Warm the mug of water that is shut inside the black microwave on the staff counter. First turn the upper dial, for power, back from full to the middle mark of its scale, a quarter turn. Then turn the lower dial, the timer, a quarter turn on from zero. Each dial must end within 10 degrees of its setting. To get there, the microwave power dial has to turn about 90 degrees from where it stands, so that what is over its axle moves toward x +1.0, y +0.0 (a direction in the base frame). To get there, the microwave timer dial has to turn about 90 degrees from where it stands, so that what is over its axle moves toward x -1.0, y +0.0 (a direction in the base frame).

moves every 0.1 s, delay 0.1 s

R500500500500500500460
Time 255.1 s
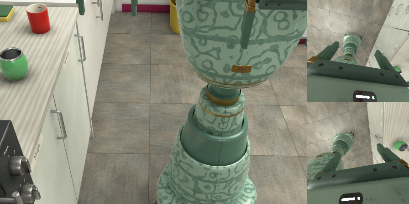C543 R475602437500600500400500500110e457535507 L557590386500600500400500500110e617553422

R497503496498498501460e492507499
R491509488494496501460e479520497
R486515480490494502489e473528494 L500499501
R482519474488492504500e474530493
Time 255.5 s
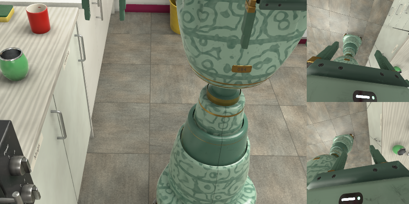C543 R473605434499600494400499496065e453539506 L557590386500600500400500500110e617553422

R482521470487491506500e476530492
R483521469486491507500
R485520469486491508500
R487519470486491509500
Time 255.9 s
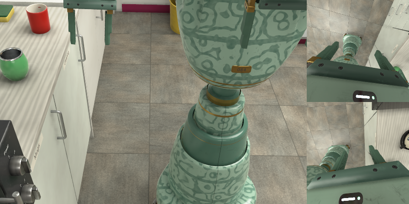C543 R465614421493596475402489484065e442552502 L557590386500600500400500500110e617553422

R488518470486492510500
R489517469486493511500
R491515469487494512500
R493514469487495513500e489529480
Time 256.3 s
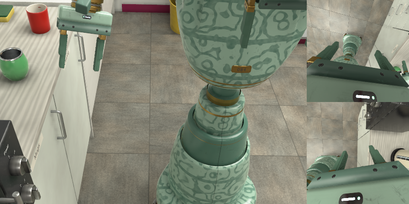C543 R460622407484588455407471477065e436563497 L557590386500600500400500500110e617553422

R494512469488497513500e489535476
R495510470489498514500e490544474
R496508470489499515500
R496506471489501516500e501596470
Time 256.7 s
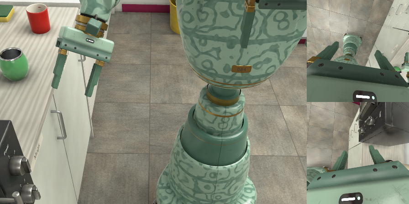C543 R457628394470575440416450479065e431579487 L557590386500600500400500500110e617553422

R494504473490504516500e513597470
R496502475492506516500e521574468
R497500477493507516500e523551469
R498497478494508516500e522536470
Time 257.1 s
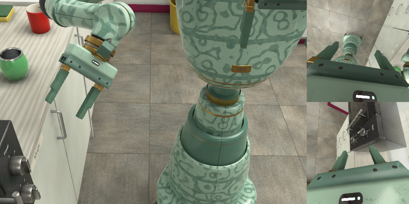C543 R454630382452558434429431491065e435615474 L557590386500600500400500500110e617553422

R496496480495509516500e522527472
R495495482495510515500
R495494484496510515500
R495494485497511514500
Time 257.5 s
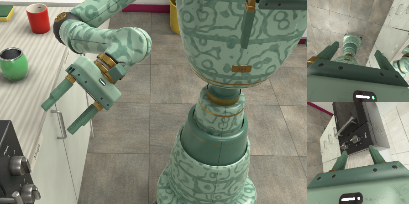C543 R452628374432541439445416505065e445628461 L557590386500600500400500500110e618553422

R495493486498512514500
R495492487499512514500
R496493490499510511500
R497494494499508508500
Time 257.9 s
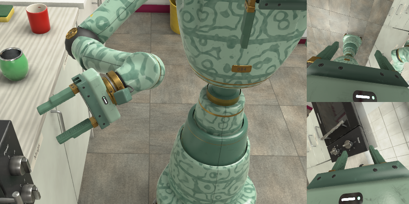C543 R450626367416524452465408515065e454633451 L557590386500600500400500500110e617553422

R498496497499505505500
hold
hold
R500499501
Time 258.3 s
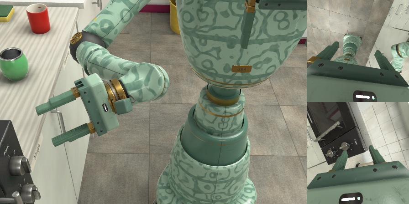C543 R449625366412519457471406518065e458633447 L557590386500600500400500500110e617553422

hold
hold
R500499501
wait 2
R500499501
R500502500e506512500 L500503500e500503500
R501510500e519535502 L500510500e500510498
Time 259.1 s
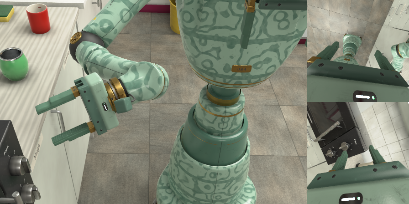C543 R449624366412519457471406518065e458633447 L557590386500600500400500500110e617553422

R502520499501500500500e529552503 L500519499e502518496
R501523500e534556503 L501523499e503521495
R501522501e536553502 L501523500e504521495
R501517502e537547500 L500517501e503518496
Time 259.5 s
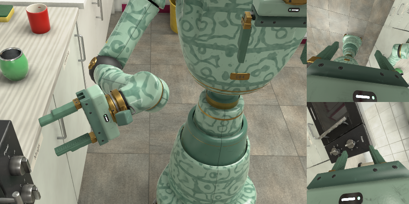C543 R449633366412520457471406517065e469652448 L557599385500600501400500500110e618559421

R501510502499500500500e538537498 L500509502e501512498
R500502501e531520499
Re516507500
L500500502
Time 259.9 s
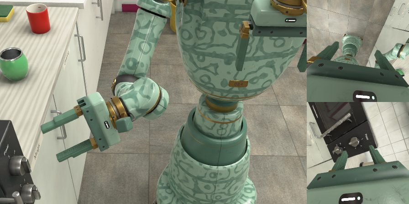C543 R449637366412519457471406517065e484668447 L557602385500600500400500500110e619565420

hold
hold
R497502497500504502500
R493504493500508504500
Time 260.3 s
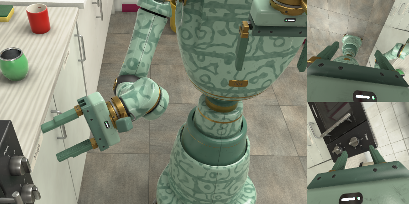C543 R448637366412519457472406518065e485668447 L557603386500600501400500500110e619565420

R489505489500511505500
R486506487500513506500
R486506488500513506500
R486505490500513506500
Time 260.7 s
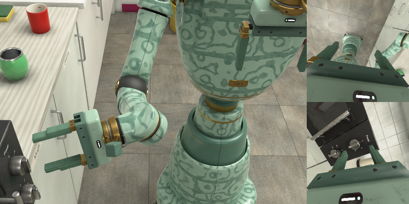C543 R444640362405513471481404521065e487664441 L557603386500600500400500500110e619565420

R486504492500514506500
R487504493500513506500
R489502495500510505500
R491500498500508504500
